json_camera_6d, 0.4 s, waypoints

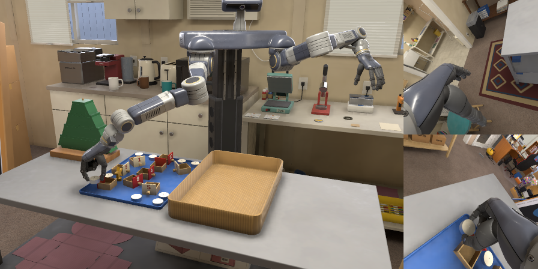R -393 158 1306, 0 95 32, -99 3 -10, 20, tips 15 23 124, 15 72 125, 6 44 68, -10 40 60, -21 40 55. L 735 -222 1600, 0 95 32, -32 -30 90, 96, tips 15 12 123, 21 -106 124, 4 -106 125, -13 -107 122, -28 -104 102. Base. Camera 629, 0 -95 -32
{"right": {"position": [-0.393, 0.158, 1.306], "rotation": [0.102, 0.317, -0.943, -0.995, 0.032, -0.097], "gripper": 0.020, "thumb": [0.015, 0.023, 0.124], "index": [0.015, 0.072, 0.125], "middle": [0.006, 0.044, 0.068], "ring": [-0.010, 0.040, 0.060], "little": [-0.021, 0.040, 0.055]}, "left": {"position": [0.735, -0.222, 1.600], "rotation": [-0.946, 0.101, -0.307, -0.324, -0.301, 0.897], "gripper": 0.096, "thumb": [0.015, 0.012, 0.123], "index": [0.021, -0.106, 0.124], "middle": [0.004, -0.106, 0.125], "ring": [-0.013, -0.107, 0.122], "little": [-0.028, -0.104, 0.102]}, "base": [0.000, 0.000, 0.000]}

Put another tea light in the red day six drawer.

{"right": {"position": [-0.385, 0.139, 1.313], "rotation": [0.395, 0.290, -0.872, -0.919, 0.121, -0.376], "gripper": 0.005, "thumb": [0.015, 0.029, 0.123], "index": [0.016, 0.066, 0.124], "middle": [0.006, 0.044, 0.067], "ring": [-0.010, 0.041, 0.059], "little": [-0.021, 0.040, 0.054]}, "left": {"position": [0.735, -0.222, 1.600], "rotation": [-0.946, 0.102, -0.307, -0.323, -0.300, 0.898], "gripper": 0.096, "thumb": [0.015, 0.012, 0.123], "index": [0.021, -0.106, 0.124], "middle": [0.004, -0.106, 0.125], "ring": [-0.013, -0.107, 0.122], "little": [-0.028, -0.104, 0.102]}, "base": [0.000, 0.000, 0.000]}
